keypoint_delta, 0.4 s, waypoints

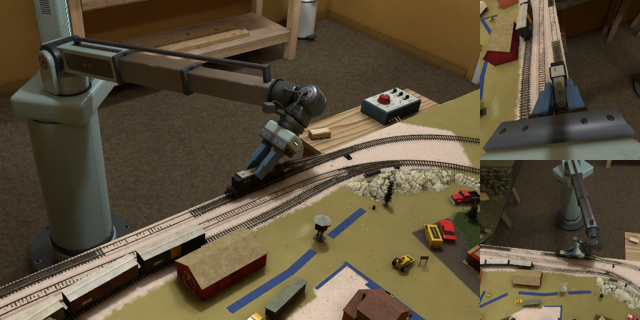R 72 767 1064, -60 64 -48, -59 6 81, 27. Camera 1821, 2 57 82, 100 -4 0

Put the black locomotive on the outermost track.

R501501500495501507503499496
